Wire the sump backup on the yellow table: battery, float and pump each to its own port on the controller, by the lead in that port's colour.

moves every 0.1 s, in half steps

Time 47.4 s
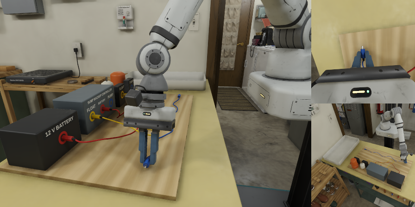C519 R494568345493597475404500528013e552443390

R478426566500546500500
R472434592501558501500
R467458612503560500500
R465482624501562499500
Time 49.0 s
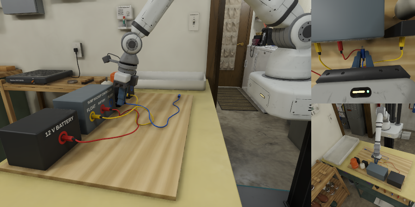C519 R464562428476597505522500597013e545438428

hold
hold
hold
hold
hold
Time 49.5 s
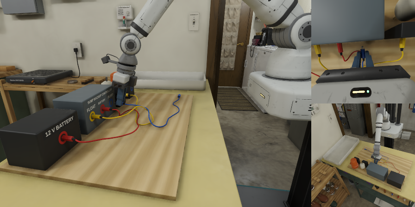C519 R464562428476597505523500597013e544439428

R495498503500502500500
R488498505
R481498507
R479500506500502500500
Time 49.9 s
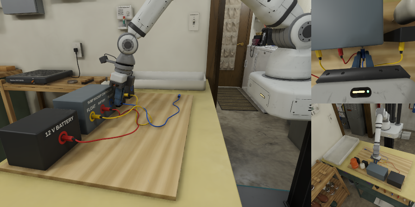C519 R461562429476597506524500597013e543440428

R478500507
R478500504
R476500506
R473500506
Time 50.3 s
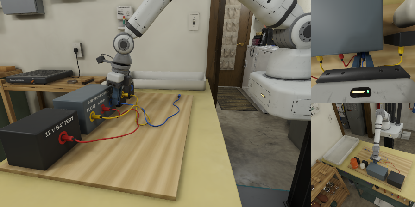C519 R459562430478597506525500597013e541443429

R473500506
hold
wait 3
R487500502
R493500502
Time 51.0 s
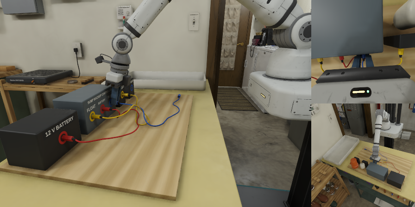C519 R458562430478597506524500597013e541443429

R497500500
R501500499
hold
R503498500
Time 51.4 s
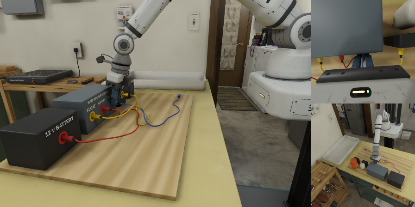C519 R458562430476597506525500597013e542442429

hold
hold
R503498500500500500516
hold
hold
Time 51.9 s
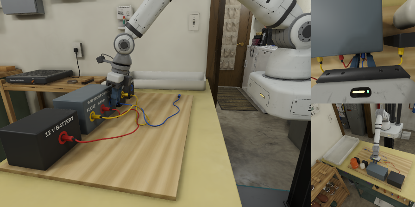C519 R459562430476597506524500597024e542442429

hold
hold
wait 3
R505482497
R516462500500504500500
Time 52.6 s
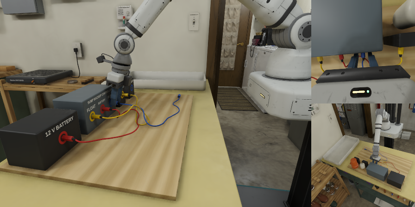C519 R459561430476597506524500597029e542441429

R539446516500522500500
R564446536500544500500
R586466557500558500500
R596488572501562499500
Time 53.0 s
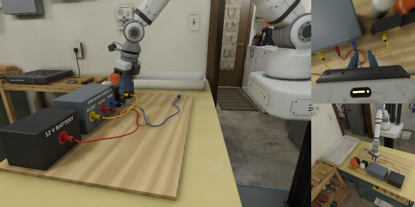C519 R470552436477597512548501588029e551430430

R600502580501562499500
R598502579500562500500
R602502577500564500500
R602502577501564499500
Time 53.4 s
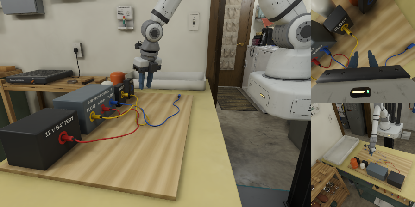C519 R487552451484597519577501564029e559423436

R602502577501564499500
R602502577503562500500
R601508576503562500500
R601516573501562499500
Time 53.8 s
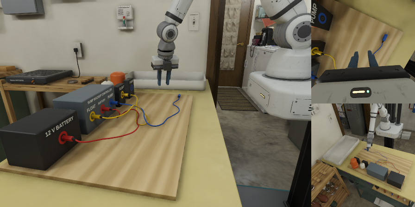C519 R508553467493597525597500525029e565419443

R593530569500562500500
R584538562500556500500
R563538543501540499500
R538530526501524499500
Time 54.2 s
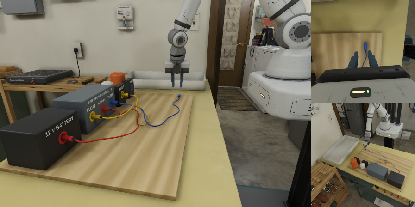C519 R527560481505597525598500482029e566420452

R518518510501512499500
hold
R500498500
R500498500
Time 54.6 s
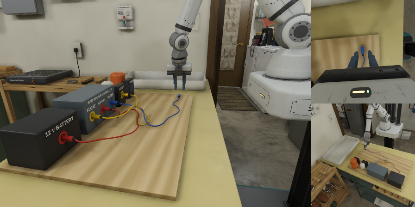C519 R529562483507597525597500476029e565422454

hold
hold
R497514503
R498528506499500501500
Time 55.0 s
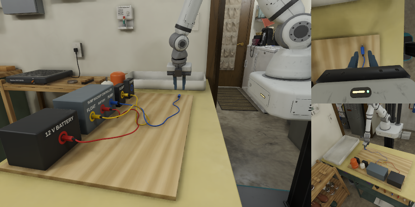C519 R529564483506597525597500477029e564422454

R498542506
R499546504
R500540500
R500528500
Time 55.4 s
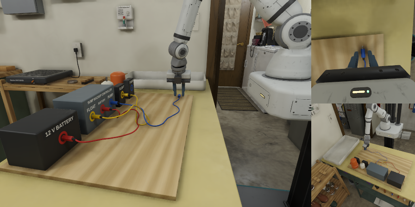C519 R529572484506597525597500477029e558428457

R500512500
hold
hold
R500500500500500500471
hold
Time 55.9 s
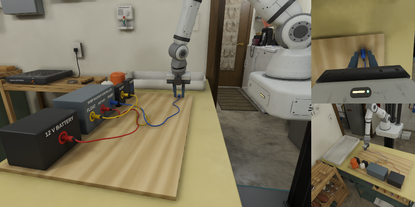C519 R529573484506597525597500477024e557429457

hold
hold
hold
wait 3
R494484500500496500500
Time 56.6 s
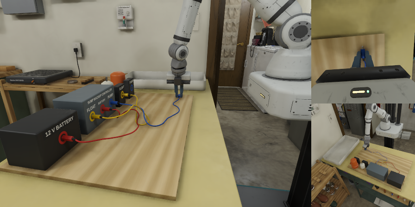C519 R529573484506597525597500477013e557429457

R490466502500490500500
R482448503500472500500
R475442502500454500500
R460444502500442500500
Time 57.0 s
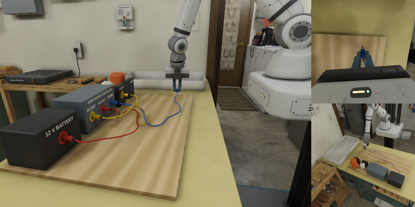C519 R525564484501597526600500494013e563423455

R446450503500440500500
R434464505500438500500
R425478506500438500500
R424494505500438500500
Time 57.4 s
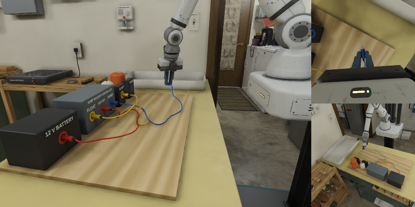C519 R513556485491597524593500536013e565421453

R421500505500438500500
R422502503500436500500
R422502503500436500500
R424504505499436501500
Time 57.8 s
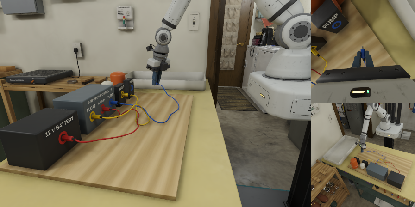C519 R497557485482597518569499572013e561425455

R424508505499438501500
R431516506500440500500
R437522505500444500500
R452524506500460500500
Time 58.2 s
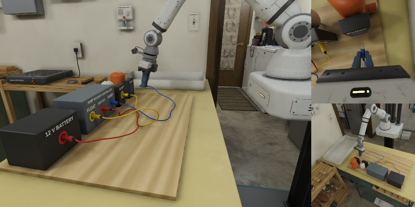C519 R483560486476597509534500594013e554433459

R468520506500476500500
R485512502
R494504500501496501500
hold
